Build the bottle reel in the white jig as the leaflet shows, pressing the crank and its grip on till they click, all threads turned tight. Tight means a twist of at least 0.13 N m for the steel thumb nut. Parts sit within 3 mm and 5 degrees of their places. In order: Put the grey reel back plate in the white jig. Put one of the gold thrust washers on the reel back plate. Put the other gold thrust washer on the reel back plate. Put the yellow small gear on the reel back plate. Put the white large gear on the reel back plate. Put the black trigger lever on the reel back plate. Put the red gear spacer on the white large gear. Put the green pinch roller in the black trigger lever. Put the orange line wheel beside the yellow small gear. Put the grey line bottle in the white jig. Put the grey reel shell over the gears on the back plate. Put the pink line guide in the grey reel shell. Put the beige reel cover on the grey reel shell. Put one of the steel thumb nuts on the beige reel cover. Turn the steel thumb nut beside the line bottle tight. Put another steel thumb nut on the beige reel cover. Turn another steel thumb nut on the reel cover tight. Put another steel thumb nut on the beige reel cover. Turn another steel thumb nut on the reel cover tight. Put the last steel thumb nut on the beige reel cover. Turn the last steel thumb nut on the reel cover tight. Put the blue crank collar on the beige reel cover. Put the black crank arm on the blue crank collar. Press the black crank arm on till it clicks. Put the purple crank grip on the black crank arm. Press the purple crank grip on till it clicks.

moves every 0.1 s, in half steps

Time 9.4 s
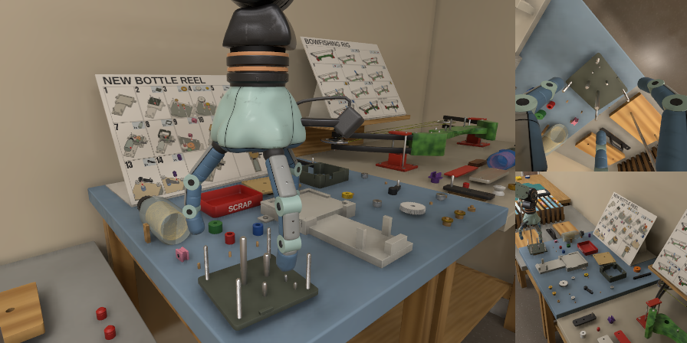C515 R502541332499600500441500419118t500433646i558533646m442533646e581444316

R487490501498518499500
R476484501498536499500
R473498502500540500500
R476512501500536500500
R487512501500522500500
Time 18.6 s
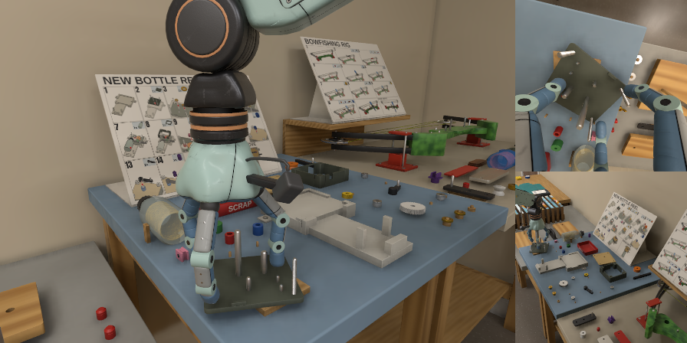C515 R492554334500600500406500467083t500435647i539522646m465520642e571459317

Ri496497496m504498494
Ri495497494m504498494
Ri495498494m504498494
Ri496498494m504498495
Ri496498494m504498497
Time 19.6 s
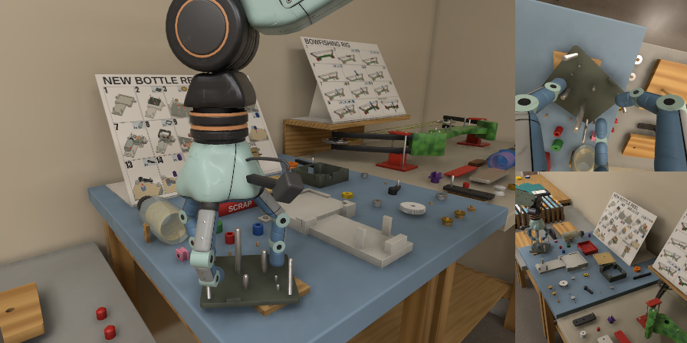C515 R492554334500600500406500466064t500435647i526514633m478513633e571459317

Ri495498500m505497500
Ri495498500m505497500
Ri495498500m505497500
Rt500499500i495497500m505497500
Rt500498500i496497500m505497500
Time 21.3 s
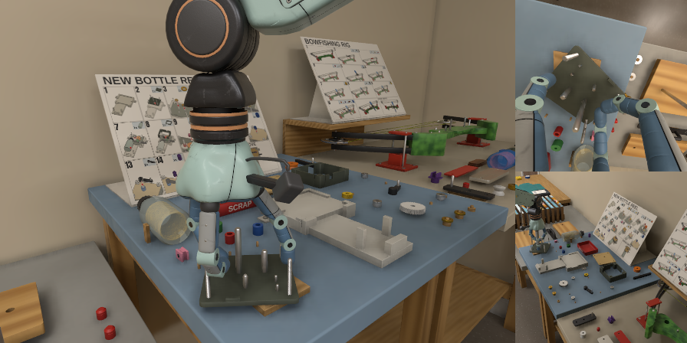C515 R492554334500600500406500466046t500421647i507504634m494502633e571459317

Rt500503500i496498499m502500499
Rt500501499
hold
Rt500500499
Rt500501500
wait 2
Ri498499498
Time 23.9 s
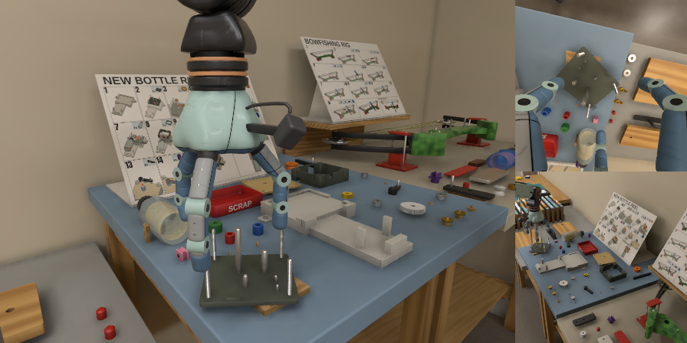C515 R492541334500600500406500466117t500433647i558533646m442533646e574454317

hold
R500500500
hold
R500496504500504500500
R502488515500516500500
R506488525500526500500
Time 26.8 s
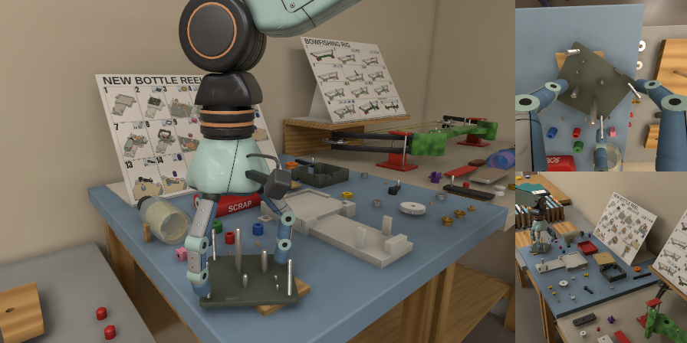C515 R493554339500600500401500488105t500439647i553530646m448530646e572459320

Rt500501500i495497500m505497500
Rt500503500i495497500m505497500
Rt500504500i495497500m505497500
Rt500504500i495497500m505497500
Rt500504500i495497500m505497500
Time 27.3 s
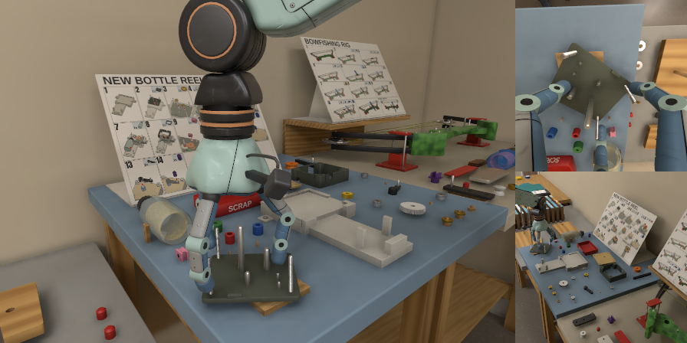C515 R493554339500600500401500488092t500443647i546526646m455526646e572459320

Rt500504500i495497500m504497500
Rt500504500i495498500m504497500
Rt500504500i495498500m504497500
Rt500504500i496498500m504498499
Rt500505500i496497499m504498497
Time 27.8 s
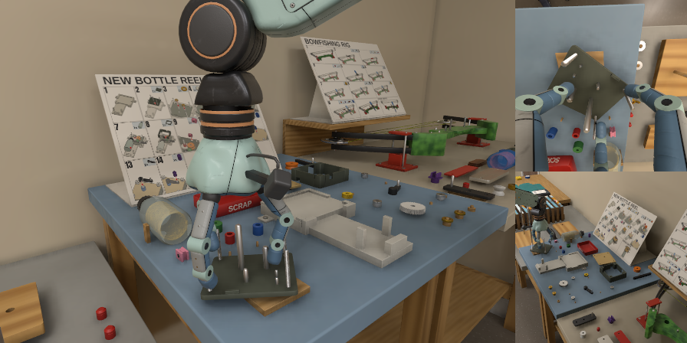C515 R493554339500600500401500488079t500448647i540523646m461522646e572459320

Rt500505500i496497497m506497494
Rt500505500i495497494m505497494
Rt500505500i496498494m504498494
Rt500505498i496498494m504498494
Rt500505497i496498494m504498494
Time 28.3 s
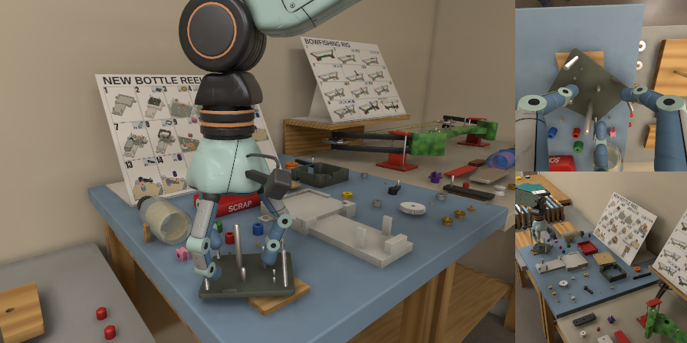C515 R493554339500600500401500488063t500455646i533519639m469518638e572459320

Rt500505496i496497494m504498495
Rt500505494i496497495m504497497
Rt500505495i496498497m504497499
Rt500505493i496498498m504498499
Rt500505494i496498500m505497500
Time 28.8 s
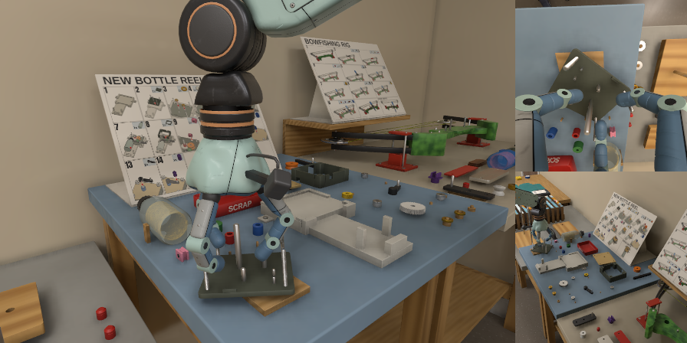C515 R493554339500600500401500488048t500464639i527515633m475514633e572459320

Rt500504494i495497500m505497500
Rt500504497
Rt500504499i495497500m505497500
Rt500504500i495497500m505497500
Ri495497500m505497500
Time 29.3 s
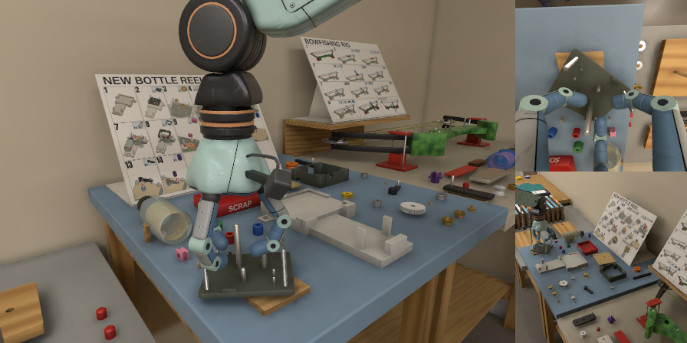C515 R493554339500600500401500488033t500470633i520512633m481511633e572459320

Rt500506500i495497500m505497500
Rt500506500i495497500m505497500
Rt500506500i495497500m505497500
Rt500505500i495497500m505497500
Rt500505499i495497499m505497499
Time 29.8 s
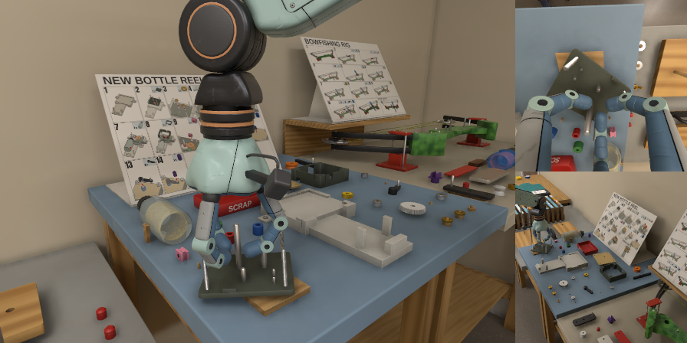C515 R493554339500600500401500488017t500478633i513507633m489506633e572459320

Rt500506499i495497499m505497499
Rt500505500i495497500m505497500
Rt500505500i496498500m504498500
Rt500505500i496498500m504498500
Rt500505500i496498500
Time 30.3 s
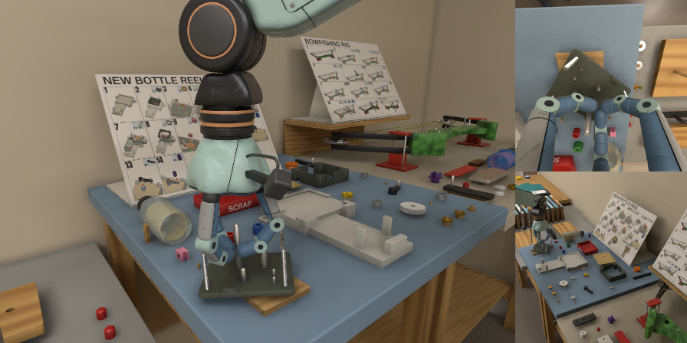C515 R493554339500600500401500488003t500486633i508504633m494503633e572459320

Rt500505500
Rt500505500
Rt500505500
Rt500506499
Rt500502498i496498497m504498497
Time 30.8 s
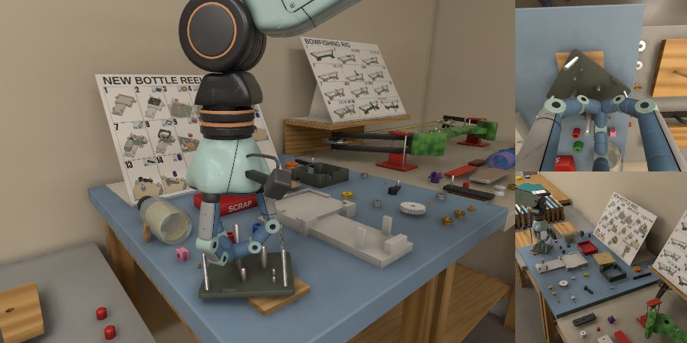C515 R493554339500600500401500488000t500492633i507503634m494503634e572459320

Rt500503498i494496496m506497496
hold
Rt500502499i494497497m505498497
Rt500490506i506504505m494505505
Rt500467513i531518513m469519513
Rt500449513i549529512m454527512
Rt500453507i545526507m455526507
hold
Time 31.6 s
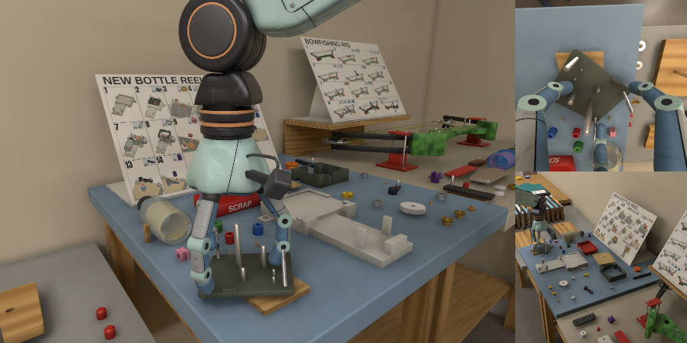C515 R493554339500600500401500488102t500440648i551530648m450529648e572459320

Rt500488499
Rt500496499
Ri501501499
hold
R500496500
R500474500
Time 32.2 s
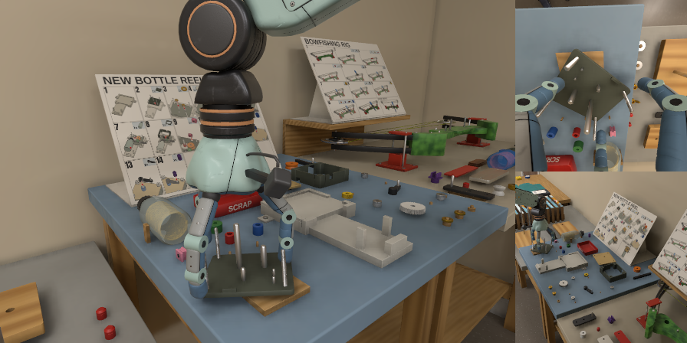C515 R493553340500600500401500488117t500433647i558534647m442533647e572459320

R500450500
R501438498
R501442498
R500464500
hold
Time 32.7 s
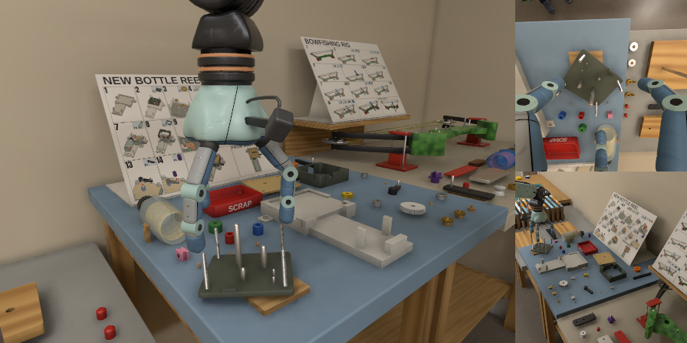C515 R493540339500600500401500488117t500433646i558534647m442533647e575454319

hold
R500500500
R499502502
R500518512500506500500
R499536521500512500500
R498546518500512500500
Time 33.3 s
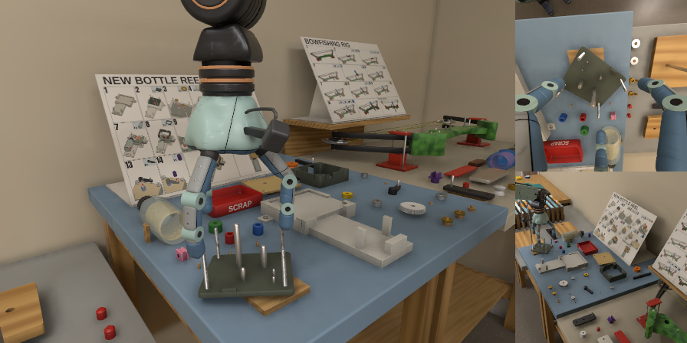C515 R493544342500600500400500493117t500433646i558534647m442533647e574456321

R500548512500508500500
R501544506
R499532502
R500518500
hold
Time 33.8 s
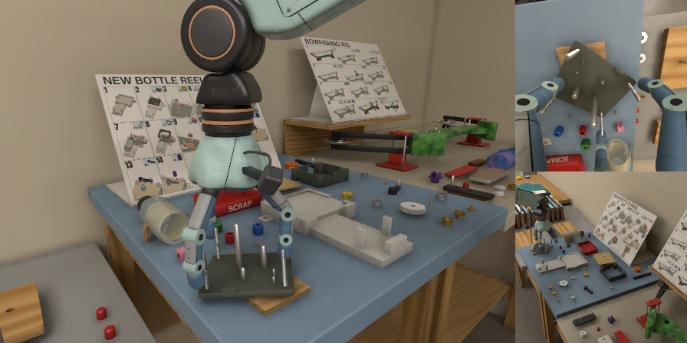C515 R493554343500600500400500496117t500433646i558534647m442533647e572461322

hold
hold
Rt500506500i496497500m504498500
hold
Ri495497500
Ri495497500m504498500
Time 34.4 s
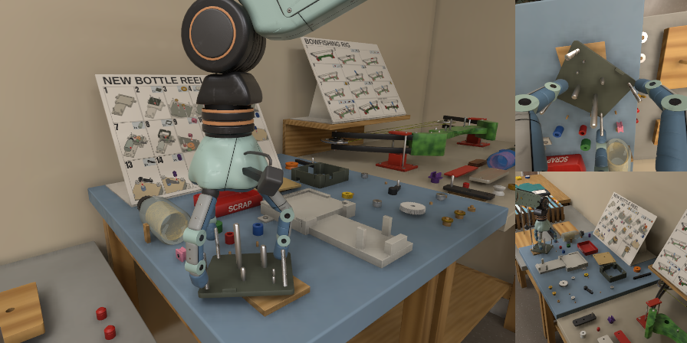C515 R493554343500600500400500496108t500439646i553531646m446532647e572461322

Ri495497500m504498500
Rt500496500i495497500m504498500
Ri495497500m504498500
Ri495497500m504497500
Ri495497500m504497500
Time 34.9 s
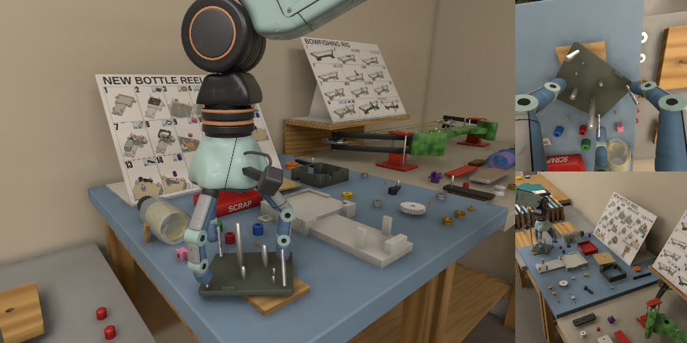C515 R493554343500600500400500496101t500435647i547527646m451528647e572461322

Ri499500500m504497500
Rm504498500
Rm504498500
Rm504498500
Rm504498500
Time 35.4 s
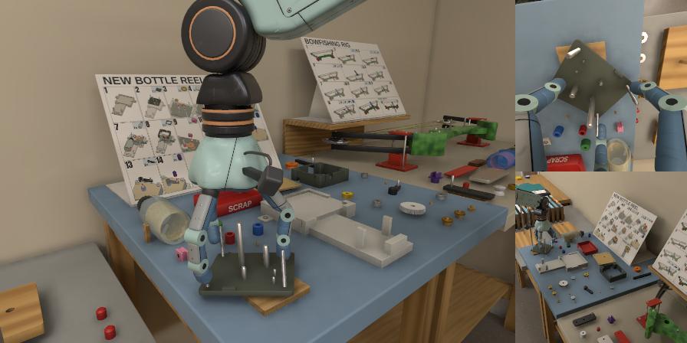C515 R493554343500600500400500496097t500435646i547527646m456525647e572461322

Rm504497500
Rm504497500
Rm504497499
Rm504497498
Rm504498496
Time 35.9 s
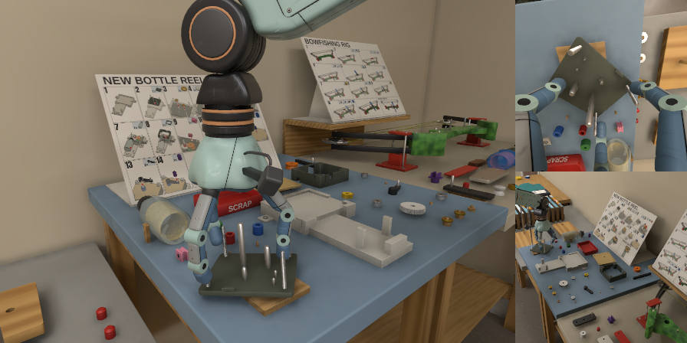C515 R493554343500600500400500496093t500435646i547527646m462522645e572461322

Rm505497494
Rm505497494
Rm504497494
Rm504498494
Rm504498494
Rm504498495
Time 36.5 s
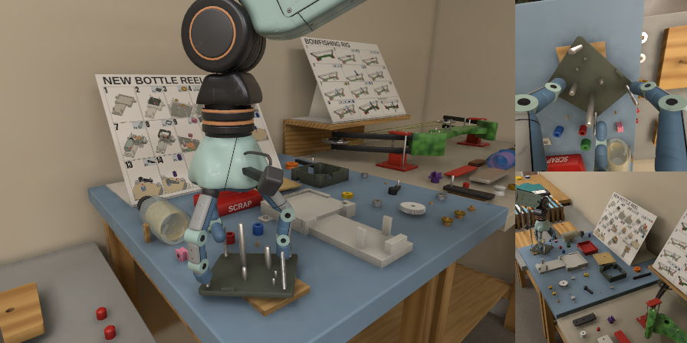C515 R493554343500600500400500496086t500435646i547527646m471517634e572461322

Rm504498497
Rm504498499
Rm504497500
Rm504497500
Rm504497500
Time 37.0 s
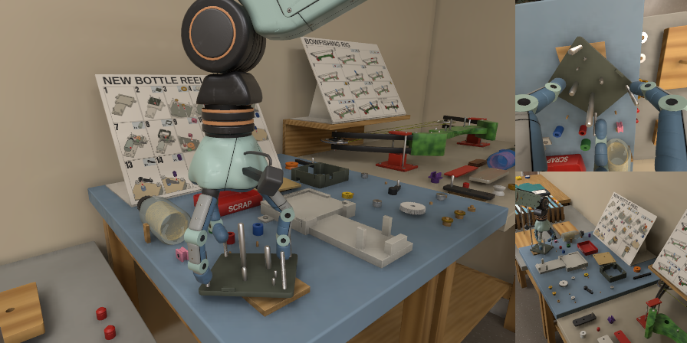C515 R493554343500600500400500496082t500435646i547527646m476514633e572461322

Rm504498500
Rm504498500
Rm504498500
Rm504497500
Rm504497500
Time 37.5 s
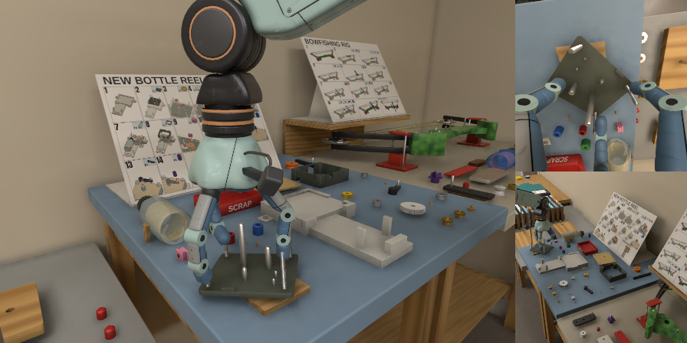C515 R493554343500600500400500496077t500435646i547527646m482510633e572461322

Rm504497500
Rm505498500
Rm505498500
Rm505498500
Rm505497500
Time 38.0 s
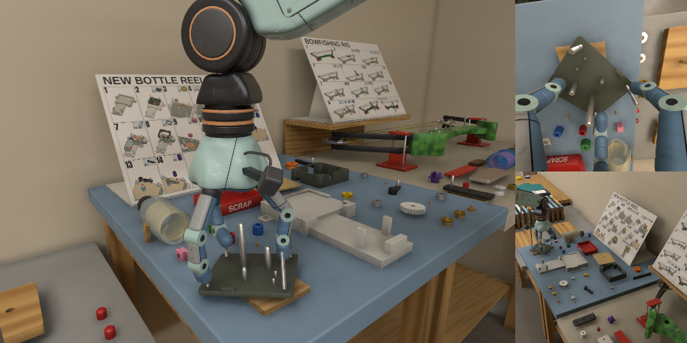C515 R493554343500600500400500496072t500435646i547527646m489507633e572461322

Rm504497500
Rm505497500
Rm505497499
Rt500503500m503498499
Rt500511500i494497500m502499497
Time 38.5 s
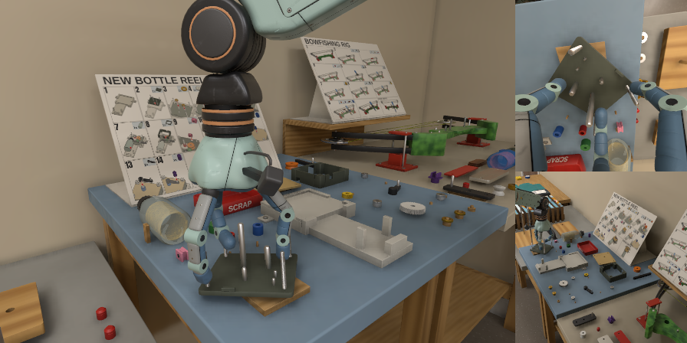C515 R493554343500600500400500496067t500437646i547527646m495503632e572461322

Rt500514500i490494500m503498496
hold
Rt500508500i489494499m504498498
Rt500507500i492496499m505497499
Rt500507499i494497499m506497499
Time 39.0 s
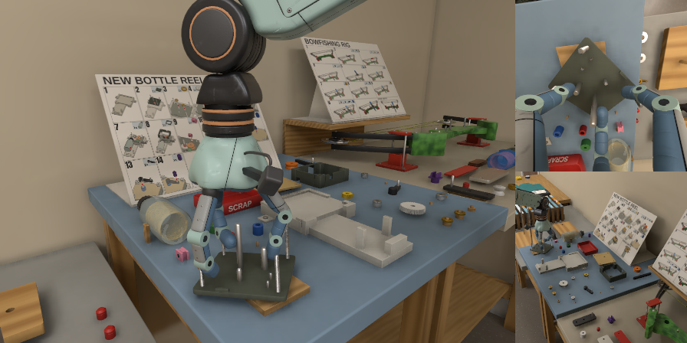C515 R493554343500600500400500496044t500451647i535520646m500501629e572461322

Ri496498500
Rt500505500
Rt500502500m499499500
Rt500499500i502501500m495502504
Rt500490501i511506502m474514516
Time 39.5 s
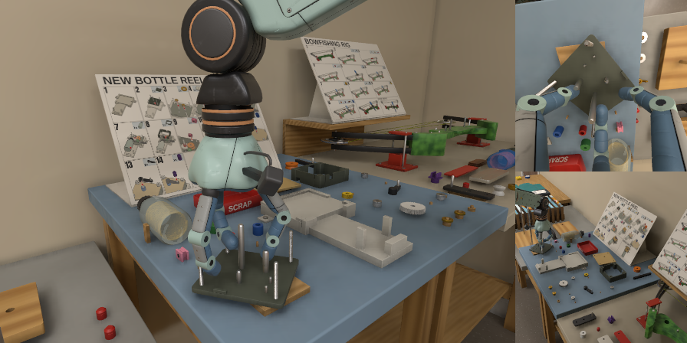C515 R493554343500600500400500496040t500455646i533519646m500500630e572461322

Rt500481501i522512502m454527518
Rt500480501i523513501m447530513
Rm460523504
Rt500494499
Ri503502499
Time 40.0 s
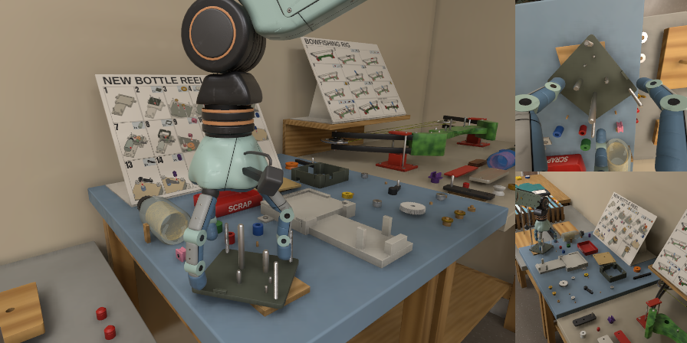C515 R493554343500600500400500496114t500434647i557532647m445531647e572461322

hold
hold
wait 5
R500486500
R500460500
R500442500
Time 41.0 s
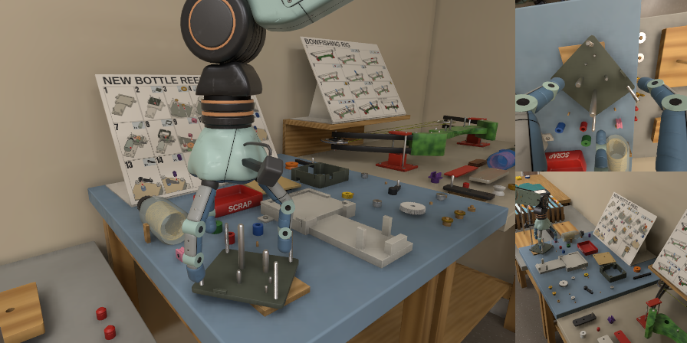C515 R493550343500600500400500496117t500433646i558533647m443533646e573459322

R501438498
R501452498
R500478500
hold
hold
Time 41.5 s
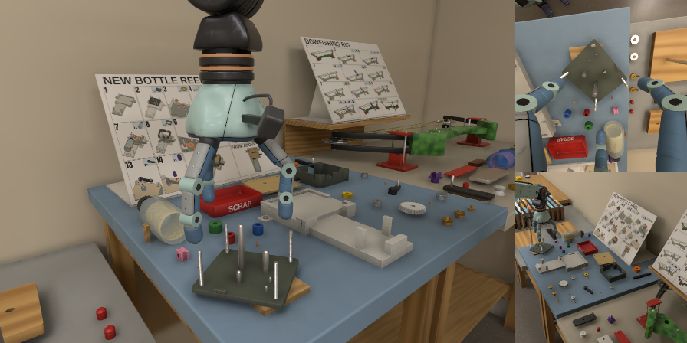C515 R493540343500600500400500496117t500433646i558533647m443533646e574455321

hold
Rt500507500m507496500
hold
hold
hold
hold
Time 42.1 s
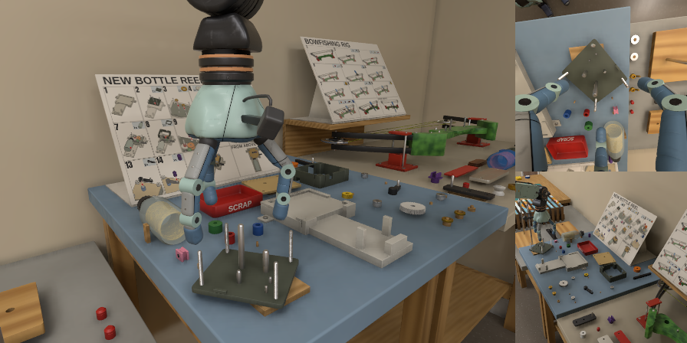C515 R493540343500600500400500496107t500440646i558533647m449529646e574455321

hold
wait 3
R502514501498528499500t500501500
R504530500499554497500
R503544499501540498500
R500548500t500499500
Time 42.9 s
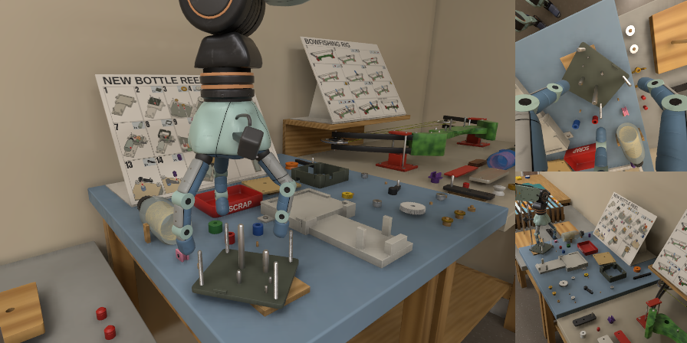C515 R494545343501600500402501520107t500441646i558533647m449529646e573457321

R500544500t500499500
R500534500
R500520500
hold
R500500500
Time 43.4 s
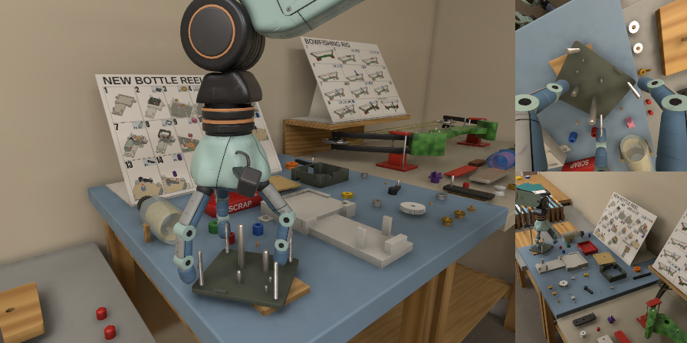C515 R494554343501600500402501522107t500440646i558533647m449529646e572461322

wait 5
Rt500507500i497498500m505497500
hold
Rt500507500i497498500m505497500
Rt500505500i497498500m505497500
Rt500505500
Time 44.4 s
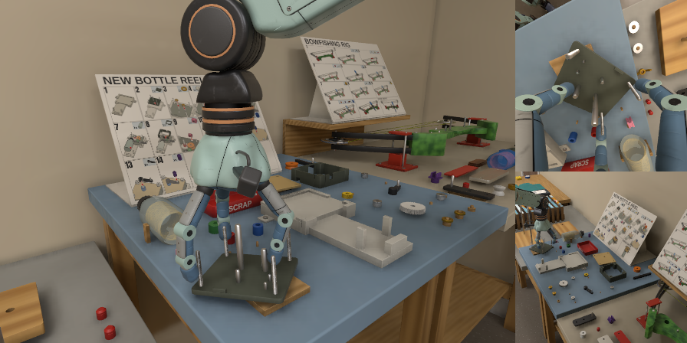C515 R494554343501600500402501522096t500448646i555531647m454526646e572460322

Rt500503500i497499500m504498500
Rt500504500m504498500
Ri496499500m504498500
Rt500504500i496498500m504498500
Ri495497501m504497500
hold
Rt500502500
hold
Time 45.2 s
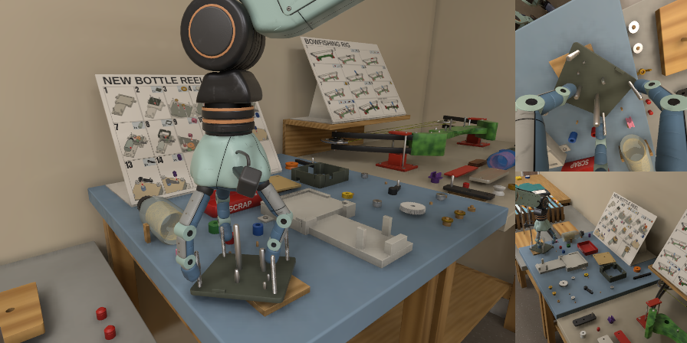C515 R494554343501600500402501522091t500451647i553531647m457524647e572461322

R500492500
R500484500
R500482500
R500484500t500498500i499500499m502501500
R500488500t500496500i500502499m503501500
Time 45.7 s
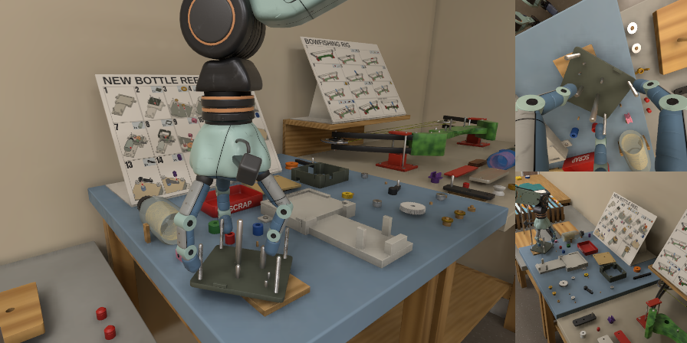C515 R494550343501600500402501522089t500452647i552530647m457524647e572459321

Rm503502500
Rt500499500i500501500m501500500
Ri500499500m499500500
Rt500501500m499499500
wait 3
Rt500493500i503502500m495503500
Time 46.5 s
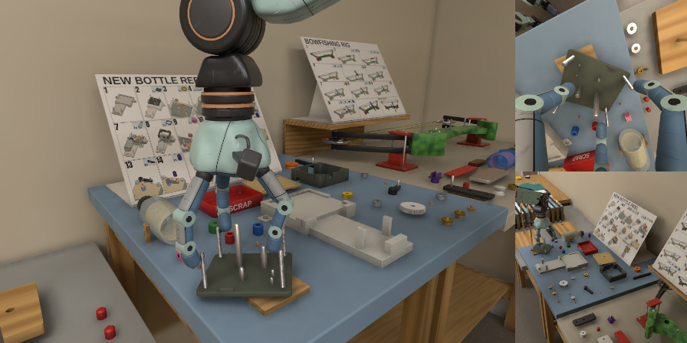C515 R494550343501600500402501522090t500449647i552530646m458524647e573459321

hold
Ri503502500m495503500
Rt500496500i503502500m495503500
Rt500497500m496502500
Ri502501500
Ri502501500
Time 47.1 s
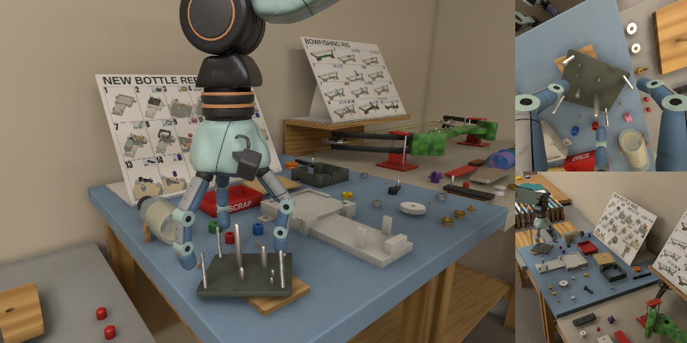C515 R494550343501600500402501522106t500440647i557533647m451529647e573459321

hold
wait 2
R498512503493484496500
R494522506486470492500
R494526506489474491500
R496522502493484496500
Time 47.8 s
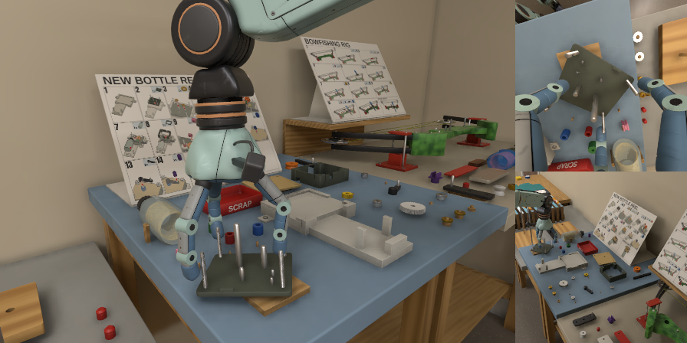C515 R493553344506600494400507506107t500440647i558533647m450529647e569467324

R500512500497492498500
hold
hold
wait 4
Rt500508500i497498500m504498500
hold
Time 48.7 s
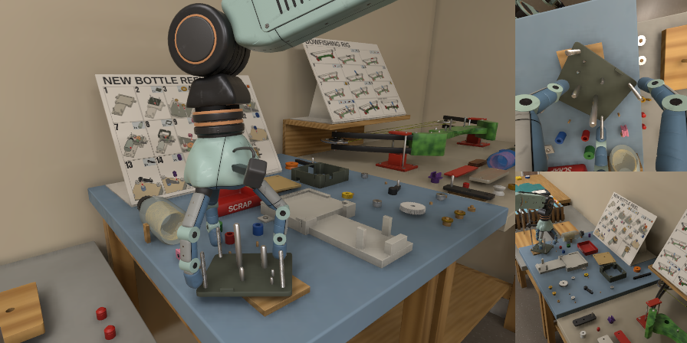C515 R493555344507599492400508503105t500441647i558533647m451528647e569470324

Ri497498500m504498500
Rt500505500i497499500
Ri498499500
Rt500504499
hold
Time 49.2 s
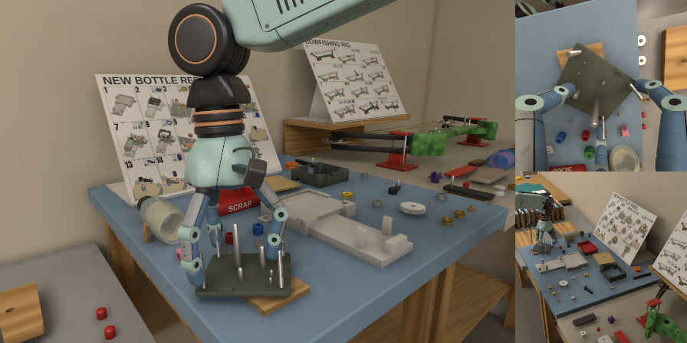C515 R493555344507599492400508503094t500450647i554531646m454527647e569470324

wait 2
Ri494496501m506496500
Rt500500501
Rt500499501
Rt500498502i493497501m506497500
R500502500
